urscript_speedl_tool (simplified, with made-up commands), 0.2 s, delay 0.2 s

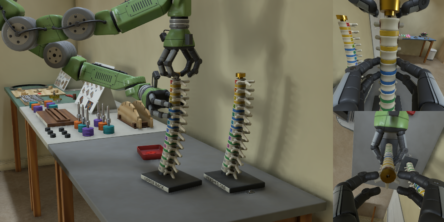R 38 172 1449, -1 100 1, 78 0 62, 36, tips 19 -26 131, 18 26 131, -18 25 130, -18 -25 130. L 20 272 1471, 53 17 -83, -84 0 -54, 29, tips 18 22 146, 18 -23 146, -18 -24 146, -18 23 146. Base. Camera 520, 0 19 98, 100 1 0

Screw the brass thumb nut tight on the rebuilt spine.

right: speedl(in_tool([0.008, 0.035, 0.001, 0.05, 0.01, -2.11]), a=5)
right: rq_move(183)
right: set_thumb([0.000, 0.000, 0.000])
right: set_index([0.000, 0.000, 0.000])
right: set_middle([0.000, 0.000, 0.000])
right: set_ring([0.000, 0.000, 0.000])
left: speedl(in_tool([0.000, 0.000, 0.000, 0.00, 0.00, 0.00]), a=5)
left: rq_move(227)
left: set_thumb([0.000, 0.000, 0.000])
left: set_index([0.000, 0.000, 0.000])
left: set_middle([0.000, 0.000, 0.000])
left: set_ring([0.000, 0.000, 0.000])
set_base([0.000, 0.000, 0.00])
